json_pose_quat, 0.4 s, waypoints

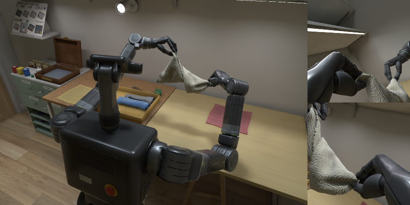R 638 -212 1084, 40 53 -75, 79 22 58, 0, tips 17 39 124, 20 55 127, 4 45 123, -12 47 121, -28 49 109. L 651 -4 1215, 11 -76 -64, -22 61 -76, 0, tips 16 -37 125, 21 -51 126, 4 -48 124, -12 -47 122, -28 -49 109. Base. Camera -392 -356 1602, 77 35 -54, 41 -91 -1
{"right": {"position": [0.638, -0.212, 1.084], "rotation": [0.023, 0.514, 0.780, 0.355], "gripper": 0.000, "thumb": [0.017, 0.039, 0.124], "index": [0.020, 0.055, 0.127], "middle": [0.004, 0.045, 0.123], "ring": [-0.012, 0.047, 0.121], "little": [-0.028, 0.049, 0.109]}, "left": {"position": [0.651, -0.004, 1.215], "rotation": [0.000, -0.123, 0.897, -0.424], "gripper": 0.000, "thumb": [0.016, -0.037, 0.125], "index": [0.021, -0.051, 0.126], "middle": [0.004, -0.048, 0.124], "ring": [-0.012, -0.047, 0.122], "little": [-0.028, -0.049, 0.109]}, "base": [0.000, 0.000, 0.000]}

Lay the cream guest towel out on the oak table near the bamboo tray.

{"right": {"position": [0.637, -0.209, 1.071], "rotation": [0.014, 0.505, 0.785, 0.358], "thumb": [0.017, 0.057, 0.117], "index": [0.020, 0.039, 0.121], "middle": [0.005, 0.045, 0.123], "ring": [-0.012, 0.047, 0.122], "little": [-0.028, 0.050, 0.109]}, "left": {"position": [0.650, -0.005, 1.221], "rotation": [0.006, -0.115, 0.897, -0.427], "thumb": [0.017, -0.058, 0.118], "index": [0.020, -0.038, 0.121], "middle": [0.005, -0.046, 0.123], "little": [-0.028, -0.048, 0.109]}}
